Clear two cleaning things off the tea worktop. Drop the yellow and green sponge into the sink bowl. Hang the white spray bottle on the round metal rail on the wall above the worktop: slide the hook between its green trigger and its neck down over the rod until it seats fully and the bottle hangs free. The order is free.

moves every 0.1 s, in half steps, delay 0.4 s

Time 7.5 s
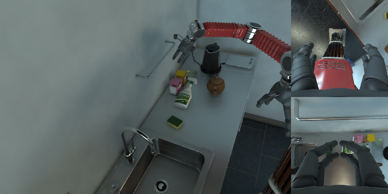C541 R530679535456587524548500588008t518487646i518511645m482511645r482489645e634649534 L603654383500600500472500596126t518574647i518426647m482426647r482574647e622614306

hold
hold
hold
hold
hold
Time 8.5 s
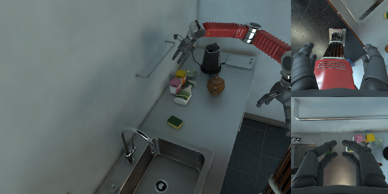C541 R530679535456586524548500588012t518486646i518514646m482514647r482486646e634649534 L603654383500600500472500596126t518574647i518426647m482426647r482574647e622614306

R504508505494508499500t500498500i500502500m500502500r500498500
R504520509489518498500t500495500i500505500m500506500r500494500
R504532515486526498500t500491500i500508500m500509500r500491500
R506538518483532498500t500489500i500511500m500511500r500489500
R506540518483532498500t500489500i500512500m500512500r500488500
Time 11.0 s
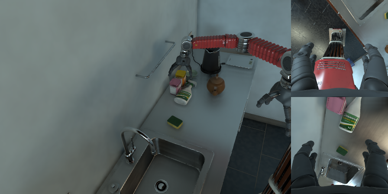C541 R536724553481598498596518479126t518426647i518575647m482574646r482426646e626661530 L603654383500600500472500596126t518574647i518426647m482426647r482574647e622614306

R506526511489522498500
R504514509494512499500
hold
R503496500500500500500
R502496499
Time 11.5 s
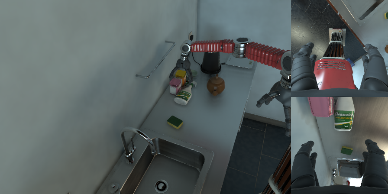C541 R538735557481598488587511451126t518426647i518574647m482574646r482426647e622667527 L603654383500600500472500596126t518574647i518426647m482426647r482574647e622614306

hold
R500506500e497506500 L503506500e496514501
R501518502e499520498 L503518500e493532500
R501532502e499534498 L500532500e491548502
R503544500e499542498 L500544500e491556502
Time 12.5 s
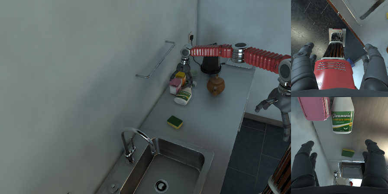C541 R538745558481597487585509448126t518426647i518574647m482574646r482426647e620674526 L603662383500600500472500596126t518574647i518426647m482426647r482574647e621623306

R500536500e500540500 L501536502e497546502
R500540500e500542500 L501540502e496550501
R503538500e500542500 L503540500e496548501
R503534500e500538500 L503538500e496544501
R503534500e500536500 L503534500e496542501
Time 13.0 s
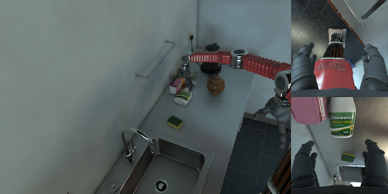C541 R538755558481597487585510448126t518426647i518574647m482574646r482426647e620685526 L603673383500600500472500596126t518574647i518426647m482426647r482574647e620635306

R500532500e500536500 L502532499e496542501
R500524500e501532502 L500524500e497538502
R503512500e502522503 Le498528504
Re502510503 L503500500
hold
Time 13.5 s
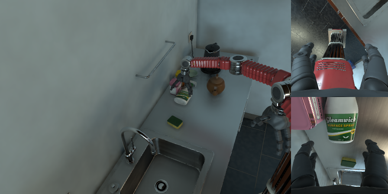C541 R538766558481597487585510448126t518426647i518574647m482574646r482426647e620696526 L603684383500600500472500596126t518574647i518426647m482426647r482574647e618648307

hold
hold
R501514502t500501500i500499500m500498500r500501500
R505530506t500503501i500497501m500496502r500503501
R507544510t500510503i500485504m500485504r500515504
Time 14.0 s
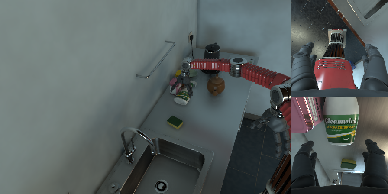C541 R538768558481597487585510448126t518426647i518574647m482574646r482426647e621701527 L604686383500600500472500596126t518574647i518426647m482426647r482574647e618654307

R507550512500502500500t500503500i500498500m500497500r500502500
R506550508t500501500i500498500m500498500r500502500
R505544506t500510502i500485503m500484503r500516503
R505536506t500499499i500502498m500502498r500498498
R504528505t500506501i500492502m500491502r500509502
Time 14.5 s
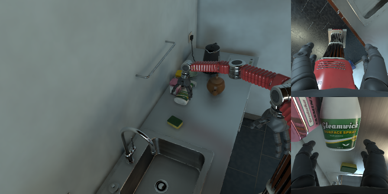C541 R539776559481597487585509448119t518432648i518567649m482567649r482433649e619703526 L603686383500600500472500596126t518574647i518426647m482426647r482574647e618654307

R501514502t500494497i500509496m500511496r500490496
Rm500507498
R503498500i500507497
Rt500503500i500502499m500501499r500498499
R501498502t500508500i500497500m500495500r500504500
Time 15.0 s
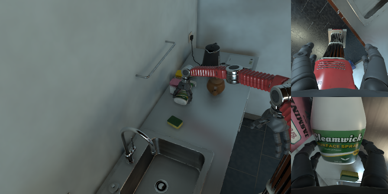C541 R540786561481597487585509448111t518436648i518562649m482561649r482438649e615709522 L603686383500600500472500596126t518574647i518426647m482426647r482574647e618654307

Rt500511500i500493500m500492500r500508500
Rt500511500i500490500m500490500r500511500
Rt500504501i500489500m500490500r500511500
Rt500498501i500496501m500496501r500504501
Rt500514502i500476502m500474502r500525502
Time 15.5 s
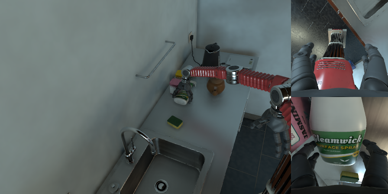C541 R540787561481597487585510448113t518437647i518566647m482565647r482434647e615710521 L603686383500600500472500596126t518574647i518426647m482426647r482574647e618654307

Rt500532500i500455497m500452496r500548496
Rt500540497i500443490m500441489r500560489
Rr500560489
hold
Rm500442489
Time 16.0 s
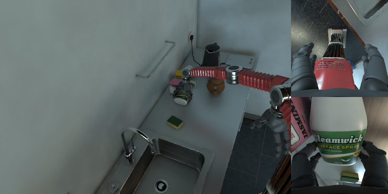C541 R540787561481597487585510448098t518442648i518556648m482557648r482442647e615710521 L603686383500600500472500596126t518574647i518426647m482426647r482574647e618654307

hold
hold
hold
R503500500
R501502502
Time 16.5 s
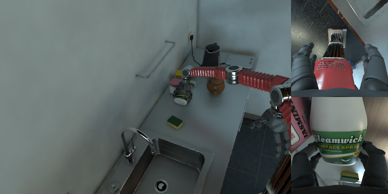C541 R539787561481597487585510448096t518443648i518555648m482556648r482443647e615710521 L603686383500600500472500596126t518574647i518426647m482426647r482574647e618654307

hold
hold
hold
R506486498509500496500
R512472496517500490500
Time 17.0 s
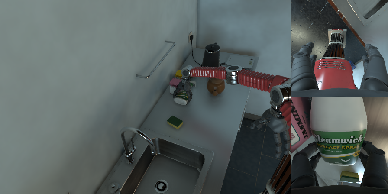C541 R539787561481597487585510448096t518443648i518555648m482557648r482443647e615710521 L603686383500600500472500596126t518574647i518426647m482426647r482574647e618654307

R515464494525500484500
R514464492531500482500
R510466490533500481500
R508474494533500481500
R506480495533498481500
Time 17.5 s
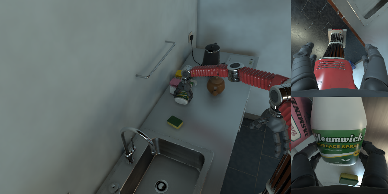C541 R541785561486599495585509448096t518443648i518555648m482557648r482443647e619708524 L603686384500600500472500596126t518574647i518426647m482426647r482574647e618654307

R510482493534498479500
R510482490534500479500
R510486490534500479500
R510490493534500479500
R511492492534498479500
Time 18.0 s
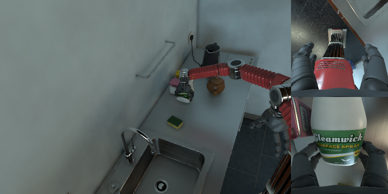C541 R544780560504597523587508452096t518443648i518555648m482557648r482443647e620703526 L603686384500600500472500596126t518574647i518426647m482426647r482574647e618654307

R512492493534498479500
R513492490534500479500
R513496490536500481500
R514498492536498481500
R515500494533496481500
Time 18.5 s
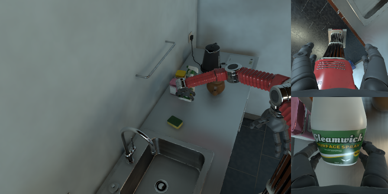C541 R547778559520584551589506455096t518443648i518555648m482557648r482443647e615707522 L603686384500600500472500596126t518574647i518426647m482426647r482574647e618654307

R515502494533498481500
R515504494536498481500e473524467
R514504492534498482500e473520467
R514504492533498481500e473520463
R517506492533498481500e473524460
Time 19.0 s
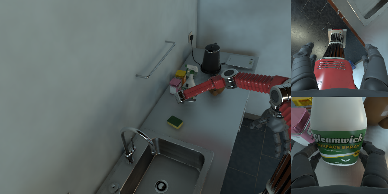C541 R550778558531560573591504458096t518443648i518555648m482557648r482443647e609713516 L603686383500600500472500596126t518574647i518426647m482426647r482574647e618654307

R515504494530498483500e475522464
R512500496523498488500e480516470
Re488508481
R504494499504500499500
hold
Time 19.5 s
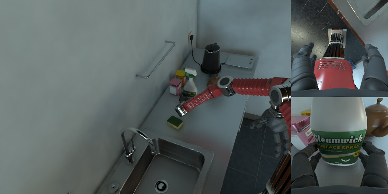C541 R554780557538530588592501460096t518443648i518555648m482557648r482443647e603719507 L603686383500600500472500596126t518574647i518426647m482426647r482574647e618654307

R503496498
hold
hold
hold
R503492498
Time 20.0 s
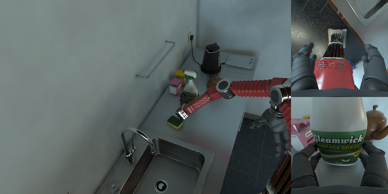C541 R555781557538521590592500461096t518443648i518555648m482557648r482443647e600721503 L603686383500600500472500596126t518574647i518426647m482426647r482574647e618654307

hold
hold
hold
R503500500502500499500
R502504499
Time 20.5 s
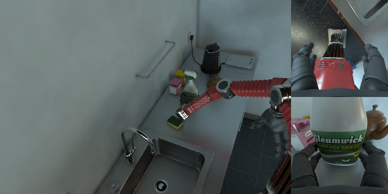C541 R555781556538521590592500461096t518443648i518555648m482557648r482443647e600721503 L603686383500600500472500596126t518574647i518426647m482426647r482574647e618654307

R503508498e489506488
R502508499503500500500e488504484
R502508499e489508486
R502508499t500529500i500457495m500454495r500546495e492508486
Rt500510501i500485501m500484501r500516501
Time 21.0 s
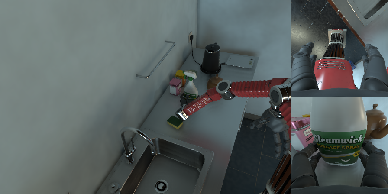C541 R555782556539521590592500461096t518443648i518555648m482557648r482443647e600722502 L603686383500600500472500596126t518574647i518426647m482426647r482574647e618654307

R502496499t500499500i500500501m500500501r500499500
Ri500501500m500501500
hold
Rt500499500i500499500m500501500r500500501
Rt500498500i500502500m500502500r500498500
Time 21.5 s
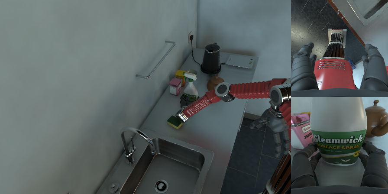C541 R555785556539520590592500461097t518442648i518555648m482557648r482442647e598724498 L603686383500600500472500596126t518574647i518426647m482426647r482574647e618653307

Rt500492499i500508500m500507500r500493500
Rt500489499i500514499m500511500r500489500
Rt500491499m500510499r500491499
Ri500506498m500505499
R502498499t501500500i500500499m500500499r500500499
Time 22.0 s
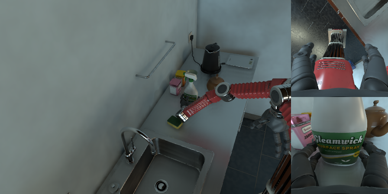C541 R555785556538520590592500461102t518440648i518558648m482560648r482439648e598724499 L603686383500600500472500596126t518574647i518426647m482426647r482574647e618654307

Rt500501500
hold
hold
hold
hold
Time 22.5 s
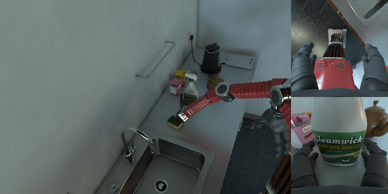C541 R555785556538520590592500461125t518430647i518570647m482570647r482430647e598724499 L603686383500600500472500596126t518574647i518426647m482426647r482574647e618654307

R501498502
hold
hold
hold
R486482478494492499500e498474517
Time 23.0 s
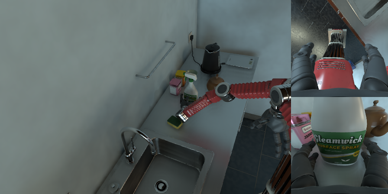C541 R555785556538520590592500461124t518430647i518570646m482570646r482430646e598724499 L603686383500600500472500596126t518574647i518426647m482426647r482574647e618654307

R475466454488482497500e495444534
R469450435484474495500e502428543 L503496500
R470440433480472493500t500502500i500498500m500498500r500502500
R477434445478470491500t500505500i500494500m500494500r500506500
R489430461478468491500t500508500i500491500m500491500r500509500
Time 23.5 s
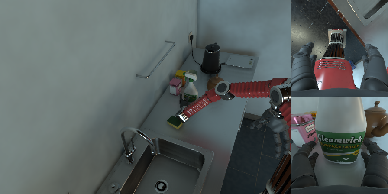C541 R553783553535522591594499465124t518430647i518570646m482570646r482430646e598722500 L603686383500600500472500596126t518574647i518426647m482426647r482574647e618654307

R499426476478470494500t500510500i500490500m500490500r500511500
R504420482478470494500t500509500i500489500m500489500r500511500
R506420488480468493500t500507500i500489500m500489500r500511500
R506420488480468493500t500505500i500489500m500488500r500511500
R506418488480470493500t500505500i500489500m500488500r500512500
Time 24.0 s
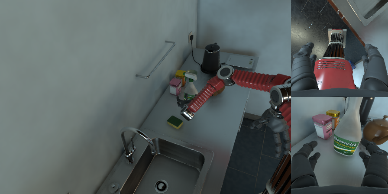C541 R546768539511538592599488493110t518437647i518563647m482562647r482437647e602704513 L603686383500600500472500596126t518574647i518426647m482426647r482574647e618654307

R506420488480470493500t500506500i500488500m500488500r500512500
R506420488478468491500t500508500i500488500m500488500r500512500
R507422490477468492500t500509500i500495500m500495500r500505500
R508424494478470494500t500509500i500495500m500495500r500505500
R510428497480470493500t500509500i500497500
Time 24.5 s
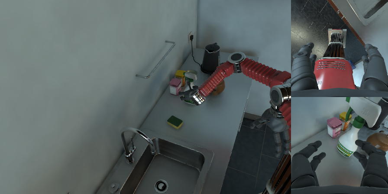C541 R547747535488555582595484525084t518447647i518547647m482546647r482454646e619692527 L603686383500600500472500596126t518574647i518426647m482426647r482574647e618653307

R512436503480468493500t500499500i500498500r500502500
R516444515477468492500t500508499i500484498m500485498r500516498
R525454531477468492500t500502500i500499500m500499500r500501500e570506517
R533462548478468494500t500505500m500502500e575512514
R542474566478468494500e583514511
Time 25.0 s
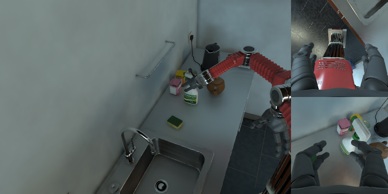C541 R548728532471572563582485555061t518460647i518537647m482537647r482463646e635686534 L603686383500600500472500596126t518574647i518426647m482426647r482574647e618653307

R548486579480470493500
R546496578482472493500
R538498564485478496500
R522500536490488497500
hold
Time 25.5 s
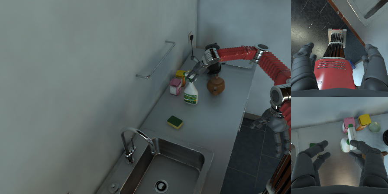C541 R556719543461584537562494578055t518464647i518535647m482535646r482465646e655688538 L603686383500600500472500596126t518574647i518426647m482426647r482574647e618654307

R500498500
hold
R501500502t500502500i500498500m500498500r500502500
R496512505t500505500i500495500m500495500r500505500
R490526507500498500500
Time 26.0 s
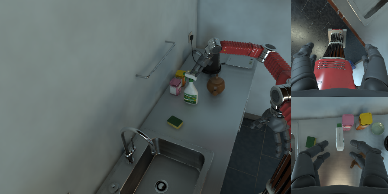C541 R562719553459588523551501586056t518464647i518536647m482536646r482464646e665689538 L603686383500600500472500596126t518574647i518426647m482426647r482574647e618654307

R484534509t500505500i500495500m500495500r500505500
R483538510t500506500i500494500m500494500r500506500e492506499
R486534511t500508500i500492500m500492500r500508500e490504500
R489526508t500510500i500490500m500490500r500510500e494506499
R494514505t500511500i500488500m500489500r500511500
